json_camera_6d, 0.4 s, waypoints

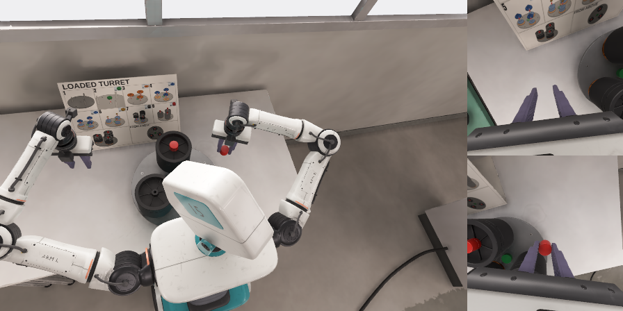R -35 -23 1132, -20 41 89, 97 21 12, 32. L -518 29 986, -20 41 89, 98 2 22, 41. Base. Camera 1196, 20 -41 -89
{"right": {"position": [-0.035, -0.023, 1.132], "rotation": [0.136, -0.890, 0.436, 0.971, 0.207, 0.119], "gripper": 0.032}, "left": {"position": [-0.518, 0.029, 0.986], "rotation": [-0.072, -0.911, 0.405, 0.976, 0.019, 0.216], "gripper": 0.041}, "base": [0.000, 0.000, 0.000]}

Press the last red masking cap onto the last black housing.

{"right": {"position": [-0.134, 0.022, 1.030], "rotation": [0.134, -0.887, 0.441, 0.970, 0.208, 0.124], "gripper": 0.022}, "left": {"position": [-0.518, 0.029, 0.986], "rotation": [-0.072, -0.911, 0.405, 0.976, 0.018, 0.215], "gripper": 0.041}, "base": [0.000, 0.000, 0.000]}
